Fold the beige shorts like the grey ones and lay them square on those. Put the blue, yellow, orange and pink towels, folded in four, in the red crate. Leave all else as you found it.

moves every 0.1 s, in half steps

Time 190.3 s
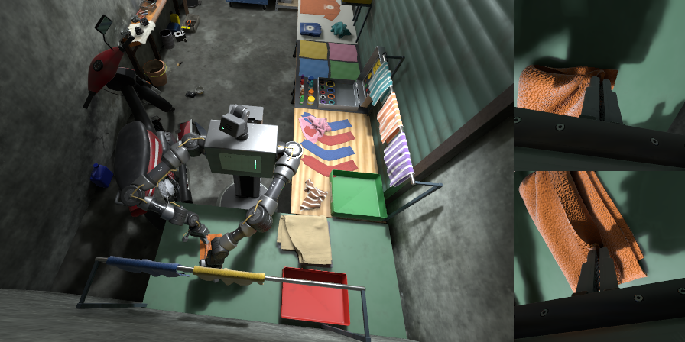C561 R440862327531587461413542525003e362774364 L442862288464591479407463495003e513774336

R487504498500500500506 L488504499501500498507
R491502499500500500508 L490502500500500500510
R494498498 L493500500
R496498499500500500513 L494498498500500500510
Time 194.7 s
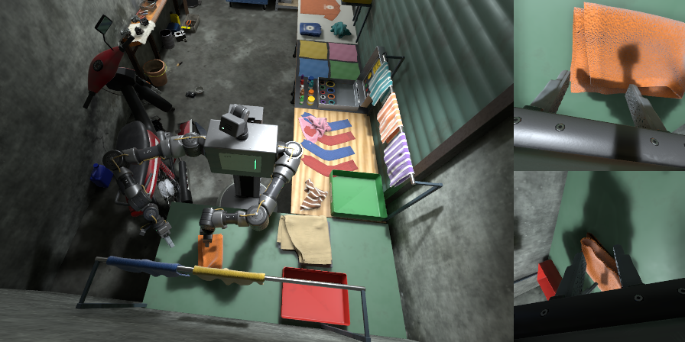C561 R399833317537570439443569545038e336766406 L443854330483597485502485401076e512772336

R482494497498504496500 L504504522509480501500e500502500
L502500511504488501500
R498496499
hold
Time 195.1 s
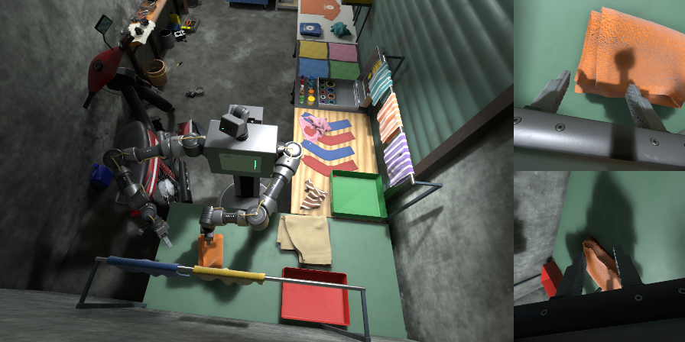C561 R396833317537569438445570546038e335766408 L443855333484598487512488401076e512773336

hold
R500500500
L502508501
L503520502
L506534502
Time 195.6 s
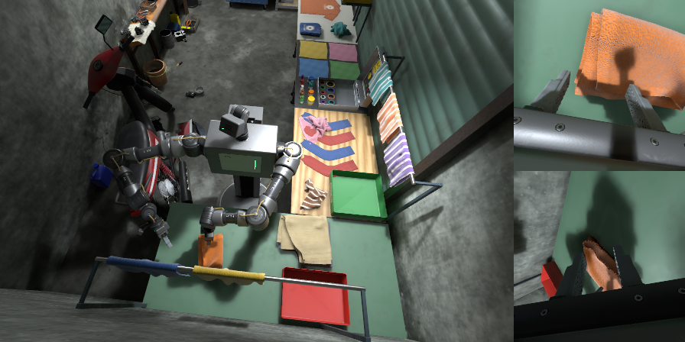C561 R396832317537569438445570546038e335766408 L443856334484598487512488401076e512774336

L507546500
L507548500
L506538499
L503526500
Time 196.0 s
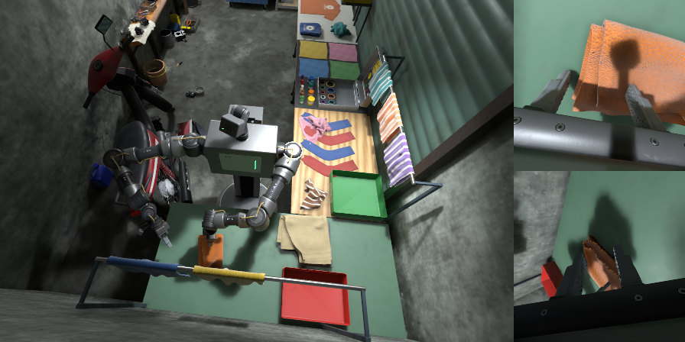C561 R396833317537569438445570546038e335766408 L444865334484598487512489401076e513780337

L502520501
L500512500
L500506500
hold
